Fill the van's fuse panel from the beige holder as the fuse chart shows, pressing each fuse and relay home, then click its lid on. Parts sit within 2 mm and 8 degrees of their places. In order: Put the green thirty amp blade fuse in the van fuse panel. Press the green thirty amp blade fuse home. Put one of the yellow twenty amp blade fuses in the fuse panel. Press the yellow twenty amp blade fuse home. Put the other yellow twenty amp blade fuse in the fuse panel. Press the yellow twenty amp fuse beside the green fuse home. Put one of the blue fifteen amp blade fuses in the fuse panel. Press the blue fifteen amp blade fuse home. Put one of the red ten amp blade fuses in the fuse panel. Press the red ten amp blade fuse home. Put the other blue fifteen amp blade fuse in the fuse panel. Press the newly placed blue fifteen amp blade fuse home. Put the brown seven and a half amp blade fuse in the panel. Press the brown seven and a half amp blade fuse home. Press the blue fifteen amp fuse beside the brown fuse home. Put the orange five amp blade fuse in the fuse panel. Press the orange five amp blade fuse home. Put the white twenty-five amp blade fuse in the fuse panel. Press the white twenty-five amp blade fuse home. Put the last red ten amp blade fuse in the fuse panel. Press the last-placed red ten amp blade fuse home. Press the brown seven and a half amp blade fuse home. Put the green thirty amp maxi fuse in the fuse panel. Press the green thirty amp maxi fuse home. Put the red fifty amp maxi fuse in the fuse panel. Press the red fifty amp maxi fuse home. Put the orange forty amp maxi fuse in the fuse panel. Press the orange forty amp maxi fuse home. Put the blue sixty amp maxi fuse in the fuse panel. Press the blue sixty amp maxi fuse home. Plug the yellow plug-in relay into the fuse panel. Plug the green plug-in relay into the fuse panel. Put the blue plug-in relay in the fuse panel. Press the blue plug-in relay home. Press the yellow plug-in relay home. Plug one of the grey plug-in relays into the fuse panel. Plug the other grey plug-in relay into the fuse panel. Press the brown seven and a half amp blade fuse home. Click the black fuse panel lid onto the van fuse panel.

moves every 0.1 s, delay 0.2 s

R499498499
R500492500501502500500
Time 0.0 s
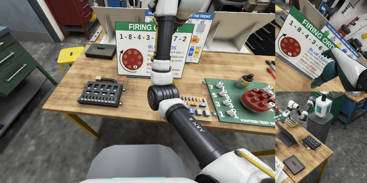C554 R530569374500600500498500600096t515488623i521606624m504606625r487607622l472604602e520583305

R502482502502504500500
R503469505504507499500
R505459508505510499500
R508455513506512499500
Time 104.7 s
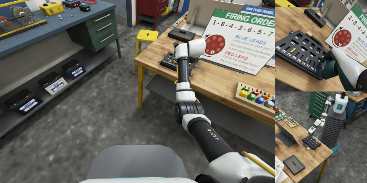C554 R578618391502600503556497583006t516531624i516559625m507545563r490543556l478542551e549602297

R499501499t505538481i508465480
R499502499t505539480i508463479
R499503499t505539480i508463478
R499503498i508462478
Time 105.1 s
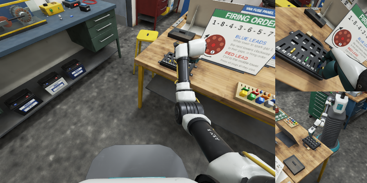C554 R578618391502600503556497583005t516532624i516559625m507545563r490543556l478542551e549602297

R499504498
hold
hold
R499504498
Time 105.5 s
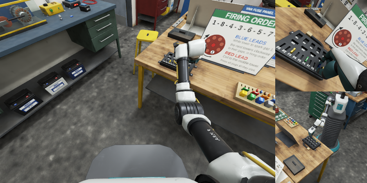C554 R578619391502600503556496583005t516533624i516560625m507545563r490543556l478542551e549602297

R499505498
R499506498
R499507498
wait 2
R500508498
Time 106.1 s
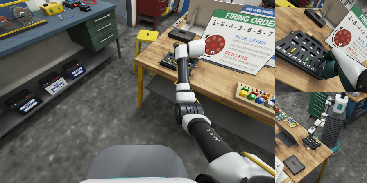C554 R578619391502600504556496583005t516533624i516560625m507545563r490543556l478542551e549602297

R500509497
R500510497
hold
R499510498
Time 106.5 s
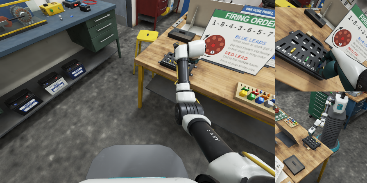C554 R579619391502600504556496583004t516533624i516560625m507545563r490543556l478542551e550603297

hold
hold
R499511498
R499512497
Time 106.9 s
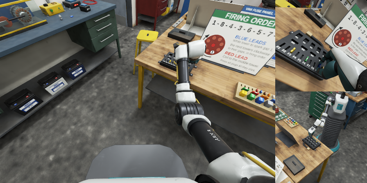C554 R579619391502600504556496583004t516533624i516560625m507545563r490543556l478542551e550603297

R499513497
hold
hold
R499509498
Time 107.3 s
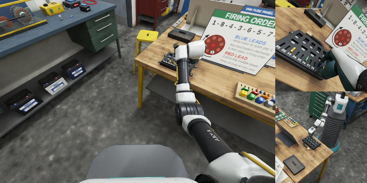C554 R579620391502600504556495583004t516533624i516560625m507545563r490543556l478542551e550603297

R499505499
R499502499
R499499499
hold
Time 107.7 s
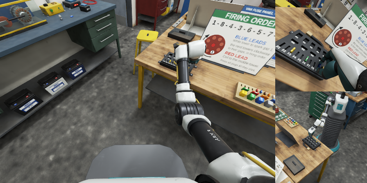C554 R579619391502600503556496583005t516533624i516560625m507545563r490543556l478542551e549603297

hold
hold
R498503498
R498506498
R499509498
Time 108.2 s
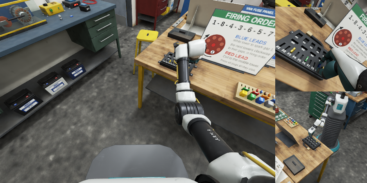C554 R578619391502600503556497583005t516533624i516560625m507545563r490543556l478542551e549602296

R499512497
R499513497
R499514497
hold
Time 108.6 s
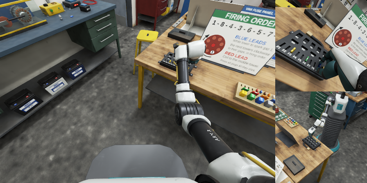C554 R579620391502600504556495583004t516533624i516560625m507545563r490543556l478542551e549603297

hold
hold
R499510498
R499506498
R499502499
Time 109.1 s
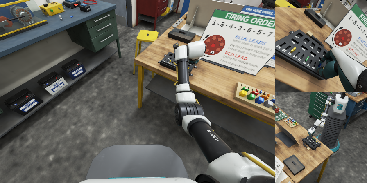C554 R579620391502600504556495583004t516533623i516560625m507545563r490543556l478542551e550603297

R499499499
R499499499
hold
hold
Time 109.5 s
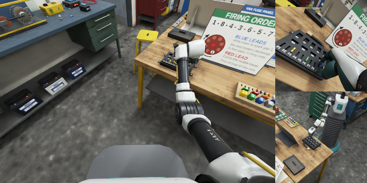C554 R578619391502600503556497583004t516533624i516560625m507545563r490543556l478542551e549602297

Rt502521492i504478491
Rt500499500i500499500
Rt500498500i499502500
Rt499496500i498504500
Rt499495500i498505499m500499503r500499502l500499501
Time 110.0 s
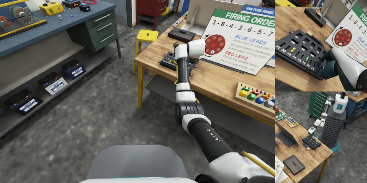C554 R578619391502600503556497583007t517531624i518561626m507545563r490543556l478542551e549602296

Ri498505499m500499506r500498504l501498505
Rt498496501r500499503l500499503
Ri500501500m500497505r500499506l501498503
R499497499m500498504r500499505l501498503
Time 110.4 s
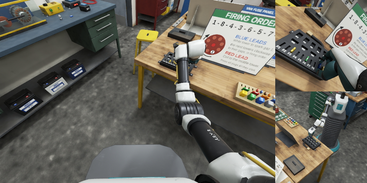C554 R578620390502600502556497583012t516528624i515566625m507544566r490542558l478541553e549602296

R499495499m499499504r500499505
R499492499501500499500i500499500l500500502
R499488498t500501500l500500501
R499489498502500499500m500501501l500500501
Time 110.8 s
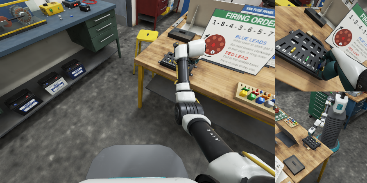C554 R578619390502600502556497583014t515525625i515568625m506542572r490540565l479538558e549602296

R499491499m500501501l500500501
R499495499t500501500m500501501
Rm500501501l500501501
Rm500501501
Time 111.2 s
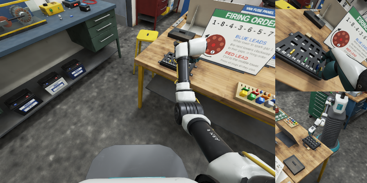C554 R578616390503600504556495583014t515526625i515567625m506543573r490540566l479538559e549602297

Rt500506500i500496500
hold
Rt500505500i500496500
Rt500505500i500496500
Rt500505500i500495500
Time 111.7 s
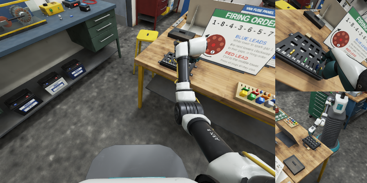C554 R578616390503600504556495583007t515532625i515564625m506544574r490540566l479539560e549602297

Rt500505500i500495500
Ri501495500
Rt501505498i501495498
Rt502517494i503484494m500500498r500500498l500500498
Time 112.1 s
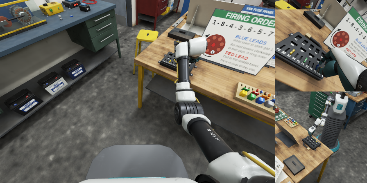C554 R578616390503600504556495583000t515536625i516559625m506544574r490540566l479539560e549602297

Rt500506498i500495498m500500499r499500500l500500499
Rt501515494i502486494m500500498r500500498l500500498
Rt500508497i501492497m500500497r500500497l501501497
Rt500499500i500501501
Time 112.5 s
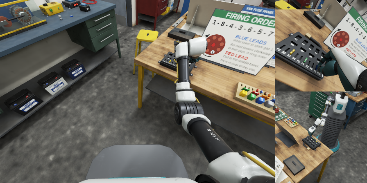C554 R578616390503600504556495583000t515543623i517553624m506544573r490540565l478539558e549602297

Rm500500497r500500497l501501498
R499499499m500500497r500501497l500500498
R499501499t500496501i500502501m500499504r500501504l500499504
R499503498m500498504r500501504
R499505498m500499504
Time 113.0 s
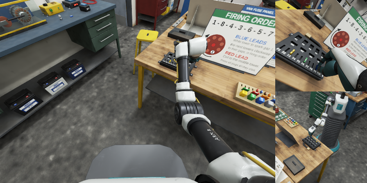C554 R578616390503600504556495583000t515541623i517554625m506544569r490540561l479540555e549602296

R499507498i499500500m500501502r500500502
R499510498t500499501
R499513498r500499501
R500516498t500498501
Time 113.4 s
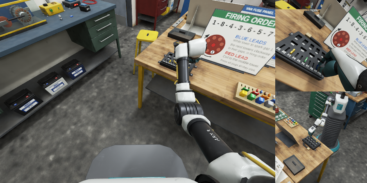C554 R578617391503600505556494582000t515539624i516556626m506543574r490541565l479539559e549603296

R500517498
hold
Rt501498501
hold
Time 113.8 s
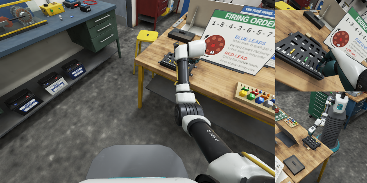C554 R579617391503600507556493582000t515539624i516555625m506544574r490540566l479539559e550604297

hold
R499510499
R499506499t501491501i499506500
R498502500t501483501i499514500
R498496500t501481500i499517499
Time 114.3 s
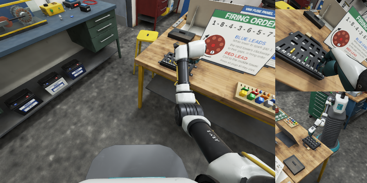C554 R579618391503600506556493582000t515539624i516556625m506544574r490540566l479539559e550603297

R498485499t500480501i499512500
R500472497t500494499i500502500
R511466491t500503500i500497501
R524468485t500506500
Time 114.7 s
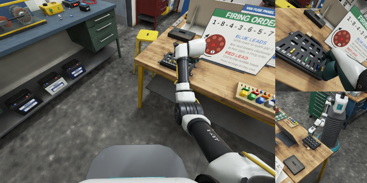C554 R578615390503600504556495583023t516520625i515571625m506544574r490540566l479539559e549601297

R539477478499501500500
R546487474t499503500
R550495472
R550496472
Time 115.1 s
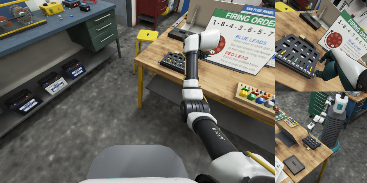C554 R590605384503600504557495582016t516525625i515568626m506544574r490540566l479539559e561600296

R549498472499500500500
R550499472499500501500
R550501472
R550501472499501501500
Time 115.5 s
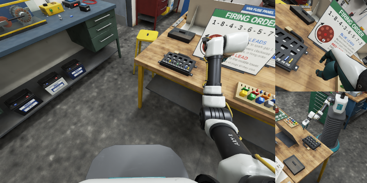C554 R610604373503600503557496582015t515526624i515568626m506544574r490540566l479539559e580601286

R550501472
R549501473
R549502474499500500500
R551502474
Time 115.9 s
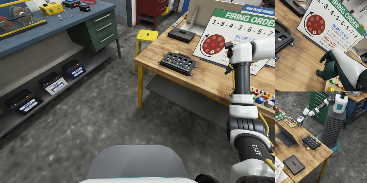C554 R628605364501600502557498582015t515526624i515568626m506544574r490540566l479539559e594597276

R551502474499501501500
R550503474
R546503477
R542504479
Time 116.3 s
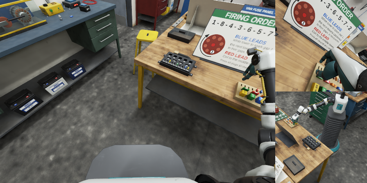C554 R651607353500600500558500581015t515526624i515568626m506544574r490540566l479539559e611586260

R535504484
R528506487
R517508492
R508509496
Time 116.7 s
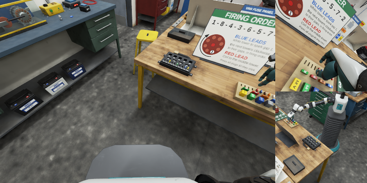C554 R667609346500600500558500581015t515526624i515568626m506544574r490540566l479539559e614580257

R501506498
hold
hold
hold
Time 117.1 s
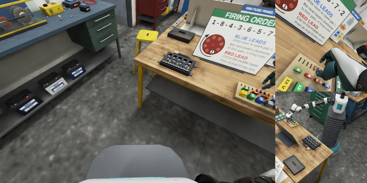C554 R671613344500600500558500581015t515526624i515568626m506544574r490540566l479539559e614581257

hold
R499507499
R500515499
R500519499
R499516498500500500500
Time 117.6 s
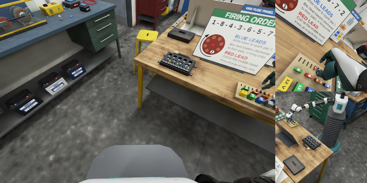C554 R671614344500600500558500581015t515526624i515568626m506544574r490540566l479539559e614581257

R498513498
R498508498
R499503499
hold
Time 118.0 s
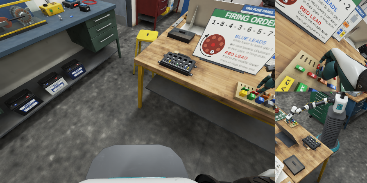C554 R671622344500600500558500581015t515526624i515568626m506544574r490540566l479539559e612584257

hold
Rt500505500i500494500
hold
Rt500505500i500493500
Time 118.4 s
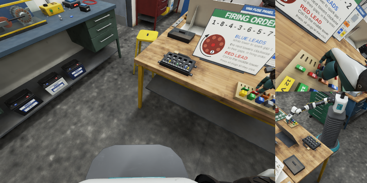C554 R671623344500600500558500581014t515526624i515568626m506544574r490540566l479539559e612585258

Rt500505500i501493500
Rt500500499i501493500
Rt501503499i501494498
Rt501508497i501490496m500500498r500500498l500500498
